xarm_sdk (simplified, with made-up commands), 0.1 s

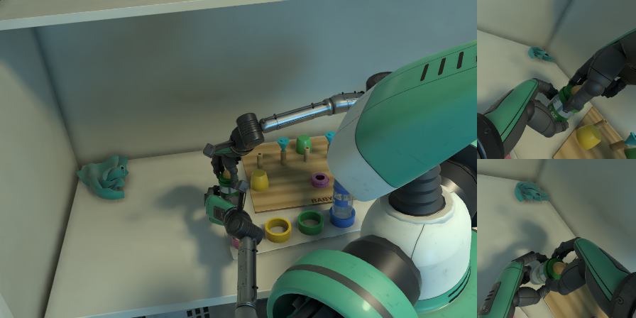R 587 -161 121, 0 1 -100, 96 -29 0, 45, tips 15 15 124, 25 74 126, 7 76 125, -10 41 57, -21 41 51. L 589 -161 68, 40 -85 -33, -90 -43 1, 45, tips 16 -12 124, 24 -71 125, 7 -73 125, -10 -43 56, -22 -42 51. Base. Camera -126 545 883, 56 -60 -57, -76 -65 -6
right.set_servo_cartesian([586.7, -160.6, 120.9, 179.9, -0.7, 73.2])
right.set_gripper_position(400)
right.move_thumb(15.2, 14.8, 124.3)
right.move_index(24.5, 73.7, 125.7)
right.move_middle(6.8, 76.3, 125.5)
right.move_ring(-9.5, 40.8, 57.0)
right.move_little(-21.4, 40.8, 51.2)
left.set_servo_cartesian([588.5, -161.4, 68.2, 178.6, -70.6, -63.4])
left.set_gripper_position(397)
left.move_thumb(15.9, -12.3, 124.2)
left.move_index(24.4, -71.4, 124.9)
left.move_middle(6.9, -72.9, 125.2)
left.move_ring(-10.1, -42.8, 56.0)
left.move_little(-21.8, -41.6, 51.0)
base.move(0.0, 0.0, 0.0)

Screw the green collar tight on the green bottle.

right.set_servo_cartesian([589.5, -162.8, 121.5, 179.5, -0.4, 45.2])
right.set_gripper_position(271)
right.move_thumb(19.0, 36.9, 120.3)
right.move_index(22.8, 61.5, 123.4)
right.move_middle(6.3, 63.9, 122.3)
right.move_ring(-10.5, 41.7, 56.3)
right.move_little(-21.1, 40.8, 51.0)
left.set_servo_cartesian([589.5, -160.3, 61.6, 178.6, -70.1, -63.2])
left.set_gripper_position(266)
left.move_thumb(14.3, -58.4, 109.3)
left.move_index(21.2, -49.0, 117.9)
left.move_middle(5.5, -50.0, 116.4)
left.move_ring(-10.5, -42.3, 55.7)
left.move_little(-21.4, -41.6, 50.9)
base.move(0.0, 0.1, 0.0)
